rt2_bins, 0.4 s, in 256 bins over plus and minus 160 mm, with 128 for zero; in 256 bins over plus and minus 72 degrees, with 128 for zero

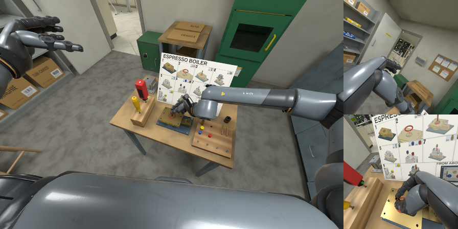R 488 32 930, -4 76 -65, 93 -20 -30, 0, tips 17 34 123, 24 54 125, 6 45 63, -13 42 57. L 450 332 1294, 78 -56 -28, -62 -76 -21, 96, tips 17 13 122, 29 -106 123, 6 -107 125, -18 -107 121. Base. Head 5 56. Camera 121 7 1435, 56 5 -83, 9 -100 0

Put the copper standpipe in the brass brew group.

0 128 128 126 128 128 128 255 128 128 128 128 128 128 128 128 128 128 128 128 128 128 128 128 128 128 0 128 128 128 128 128 128 128 128 128 128 128 128 128 128 128 128 128
